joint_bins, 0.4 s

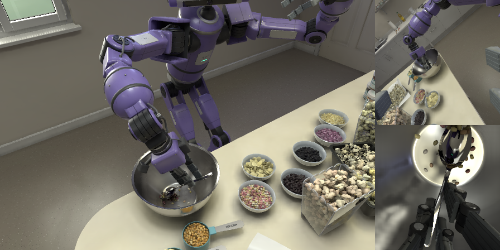R joints 126 90 -115 65 -41 70 101, 656 -465 79, 17 36 -92, -92 40 -1, 9. L joints 88 66 3 100 -49 89 -48, 493 113 437, -4 -92 -38, -89 21 -41, 128. Torso joints 398. Camera 1134 -733 721, -68 39 -62, 54 84 -6

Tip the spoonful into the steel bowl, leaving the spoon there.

128 128 128 128 128 128 128 60 128 128 128 128 128 128 128 255 128
